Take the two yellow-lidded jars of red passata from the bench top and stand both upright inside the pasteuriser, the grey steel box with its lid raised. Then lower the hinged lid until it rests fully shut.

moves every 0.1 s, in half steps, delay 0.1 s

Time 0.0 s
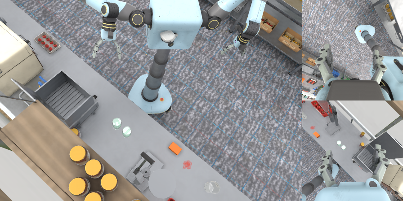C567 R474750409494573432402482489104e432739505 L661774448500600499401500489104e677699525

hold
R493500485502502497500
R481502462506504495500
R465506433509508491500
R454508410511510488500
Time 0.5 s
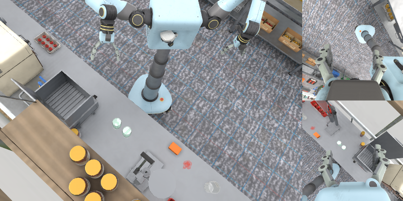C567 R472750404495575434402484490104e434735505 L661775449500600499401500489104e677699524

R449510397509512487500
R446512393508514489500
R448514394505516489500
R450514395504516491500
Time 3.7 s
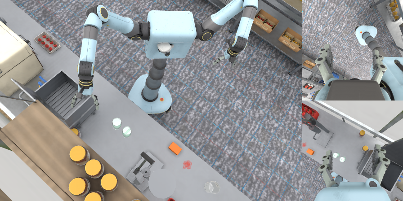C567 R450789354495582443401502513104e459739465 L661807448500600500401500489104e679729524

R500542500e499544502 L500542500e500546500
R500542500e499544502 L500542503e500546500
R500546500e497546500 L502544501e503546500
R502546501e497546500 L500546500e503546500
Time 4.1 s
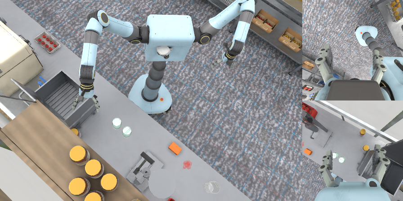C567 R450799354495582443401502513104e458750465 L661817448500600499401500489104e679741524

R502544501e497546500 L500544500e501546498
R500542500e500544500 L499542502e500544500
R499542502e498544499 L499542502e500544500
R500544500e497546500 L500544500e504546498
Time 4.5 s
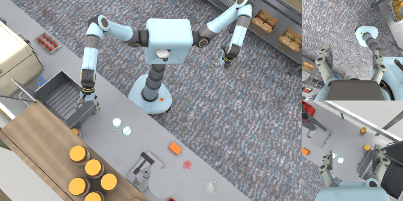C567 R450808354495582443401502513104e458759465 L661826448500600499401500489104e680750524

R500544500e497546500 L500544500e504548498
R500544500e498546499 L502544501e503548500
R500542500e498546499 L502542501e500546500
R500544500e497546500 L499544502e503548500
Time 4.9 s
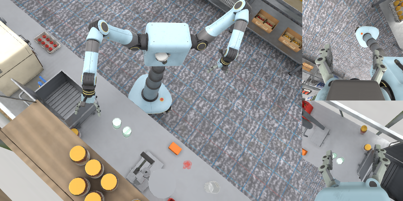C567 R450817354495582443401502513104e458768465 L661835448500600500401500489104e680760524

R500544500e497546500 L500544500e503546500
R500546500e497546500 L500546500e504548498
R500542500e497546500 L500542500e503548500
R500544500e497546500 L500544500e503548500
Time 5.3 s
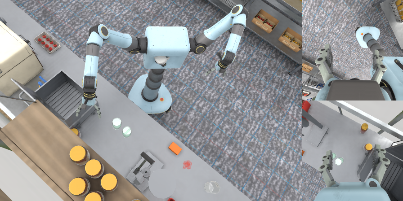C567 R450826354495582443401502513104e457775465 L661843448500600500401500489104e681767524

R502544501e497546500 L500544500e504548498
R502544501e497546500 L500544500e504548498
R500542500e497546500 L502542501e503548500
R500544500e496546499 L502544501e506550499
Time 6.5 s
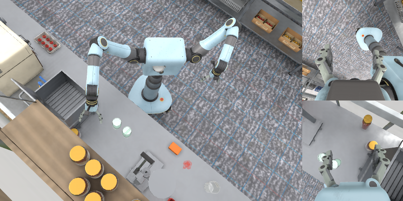C567 R450852354495582443401502513104e455803465 L661869448500600499401500489104e684797523

R499526502e499538502 L500526503e497540505
R502520501e499528502 L502518501e498530503
R502510501e499516502 L500512500e500518500
hold
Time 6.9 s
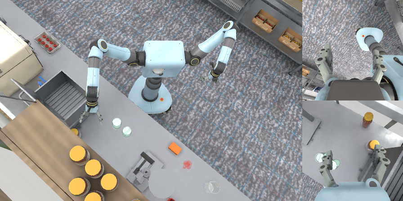C567 R450857354495582443401502513104e454811466 L661874448500600499401500489104e684806524

hold
R499502502500500500500
hold
hold
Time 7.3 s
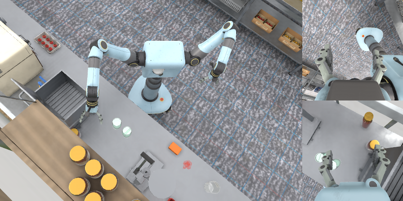C567 R450857354495582443401502513104e454811466 L661874448500600499401500489104e684806524

hold
E543500
hold
hold
hold
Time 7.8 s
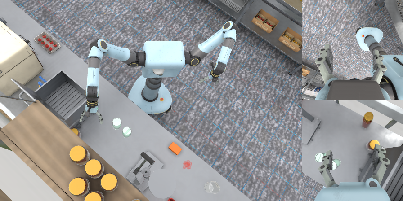C567 R450857354495582443401502513104e454811466 L661874448500600499401500489104e684806524

hold
hold
R500504500 L501504501
R501514499e500512497 L500512500e503514497
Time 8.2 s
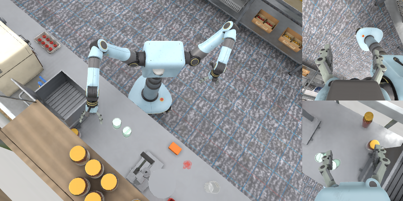C567 R450857354495582443401502513104e454811466 L661875448500600499401500489104e684807524

R501528499e499528496 L500526500e503530497
R500544497e496544496 L499542499e504546496
R500554497e491552497 L501554499e515558493
R500556500500500500500e490554496 L501556499e518560490
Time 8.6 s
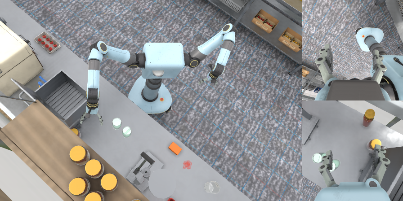C567 R450864353495582443401502513104e454816465 L661881448500600500401500489104e685812524

R500548500e493550499 L500546500501500501500e511554494
R500540500e496548499 L500540500e506552497
R500544500e494550497 L500544500e508556497
R500546500e493552499 L501546501e508558497
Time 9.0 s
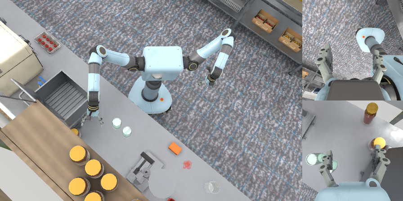C567 R450874353494582443401502513104e452827465 L661891448500600500401500489104e688823522

R500546500e493552499 L501546501e510558498
R500544500e493552499 L500544503e510558498
R501540501e493550499 L500544503e510558498
R500540503e492552500 L501542501e510558498
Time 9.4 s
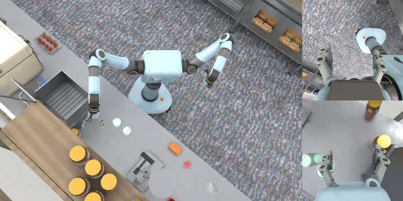C567 R450883353494582443401502513104e450838465 L661900448500600500401500489104e690836522

R500536503e493552502 L501538501e507558498
R500528503e496548501 L500530503499500499500e497552506
R500512503e497530503 L500516503e494532509
hold
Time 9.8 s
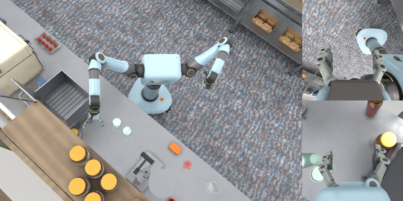C567 R450890354495582443401502513104e449848465 L661908448500600500401500489104e692848522

R499496501
R500500500500500500500
hold
hold
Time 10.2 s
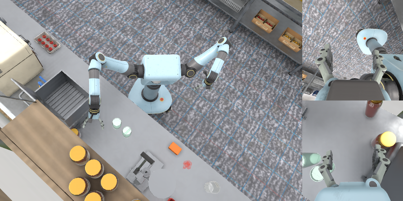C567 R450890354495582443401502513104e449849465 L661907448501600500401500489104e691849522

E529500
hold
R500502500
hold
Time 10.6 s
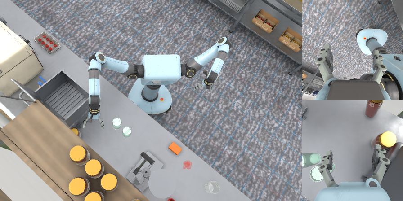C567 R450890354495582443401502513104e449849465 L661908448501600500401500489104e691849522

hold
hold
R486504478498504501500
R471508453496508501500
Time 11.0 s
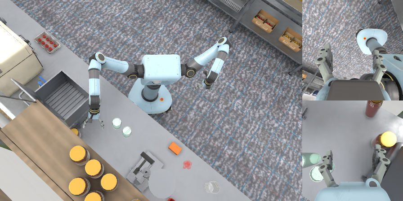C567 R449890353494582443401502514104e449849464 L661907449500600500401500489104e691849522

R455514428493514504500
R447512414488518505500
R442508405487520506500
R441504401485522507500
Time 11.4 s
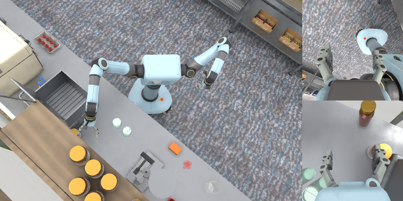C567 R441892339487578439403502523104e454847454 L661908448501600500401501489104e691849522

R442498400485524510500
R443496401482526513500
R440496404480526514500
R437500409479524512500
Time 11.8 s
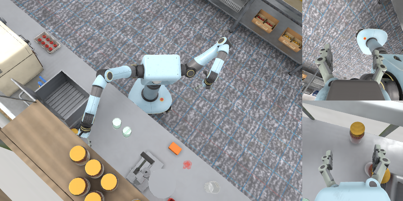C567 R430892318473571435408499538104e464850435 L661908448501600499401501489104e691849522

R441504427479518510500
R454506448482512507500
R471502475488506505500
hold
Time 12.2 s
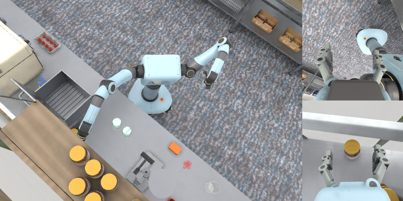C567 R419893305462561431412500548104e469860419 L661908448501600500401500489104e691849522

hold
hold
R500500500
R499508493
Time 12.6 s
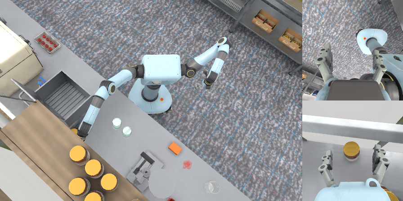C567 R419893304461560430412500548104e469861418 L661908448500600500401500489104e691849522

R499520483499496498500
R497542474499494498500
R490560472
R487570472
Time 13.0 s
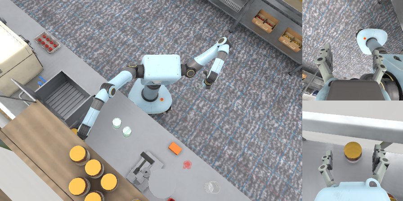C567 R418899301464560429411501546104e470866415 L661908448500600500401500489104e691849522

R487570475
R488560479
R490546485
R494528490
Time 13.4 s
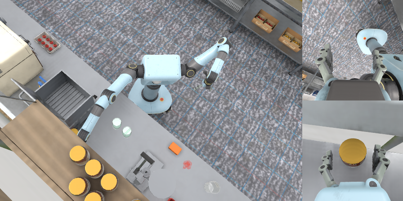C567 R416913295464560429411501546104e471878409 L661908448500600500401500489104e691849522

R499512496
hold
hold
R498500501501500502460
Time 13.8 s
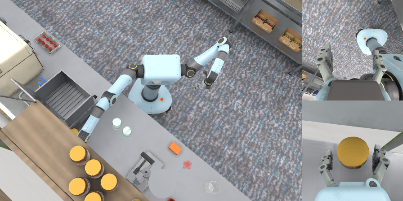C567 R415915294464560429411501546104e471883407 L661908448500600500401500489104e691849522

R500500500501500502460
R500500500500500500460
R501498502500500500460
R500498503500500500460
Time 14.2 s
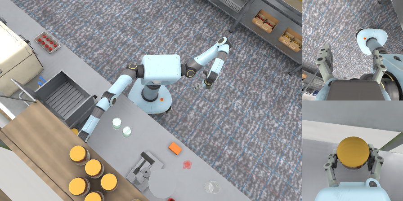C567 R415915294463560429411500546072e471883407 L661908448500600500401500489104e691849522

R500498500500500500490
R500498500500500500490
R500498500500500500490
hold
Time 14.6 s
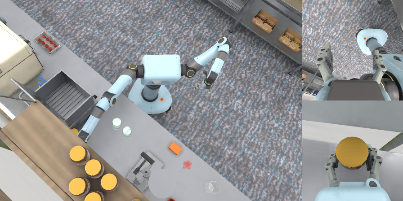C567 R415915294464560429411500546070e471884406 L661908448501600500401500489104e691849522

hold
hold
hold
R500496503
